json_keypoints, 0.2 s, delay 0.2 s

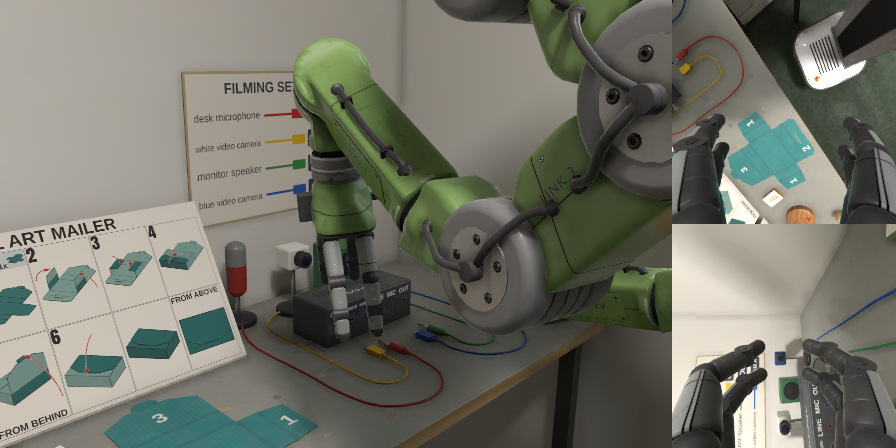R 594 -309 145, 91 -41 -12, -12 2 -99, 40, tips 18 -28 146, 18 28 146, -18 28 146, -18 -28 146. L 360 151 240, 4 -12 -99, -90 43 -9, 126, tips 18 74 147, 18 -74 147, -18 -74 147, -18 74 147. Base. Camera -224 557 507, 81 -54 -24, -55 -83 0
{"right": {"points": [485.6, -260.6, 158.8, 598.0, -309.7, 174.5, 590.7, -308.6, 114.6], "thumb": [18.4, -28.0, 146.3], "index": [18.4, 28.4, 146.1], "middle": [-18.4, 28.4, 146.1], "ring": [-18.4, -28.4, 146.4]}, "left": {"points": [355.3, 165.5, 359.1, 294.3, 183.0, 233.8, 425.3, 119.6, 246.3], "thumb": [18.4, 74.0, 146.6], "index": [18.4, -74.1, 146.5], "middle": [-18.4, -74.1, 146.5], "ring": [-18.4, 74.1, 146.5]}, "base": [0.0, 0.0, 0.000]}

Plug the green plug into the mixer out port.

{"right": {"points": [491.1, -271.1, 156.8, 614.7, -267.1, 151.2, 598.6, -301.0, 103.1], "thumb": [18.4, -28.3, 146.4], "index": [18.4, 29.0, 146.1], "middle": [-18.4, 29.1, 146.1], "ring": [-18.4, -29.0, 146.1]}, "left": {"points": [355.2, 165.5, 359.1, 294.3, 183.1, 233.7, 425.3, 119.6, 246.4]}, "base": [0.1, 0.0, 0.000]}
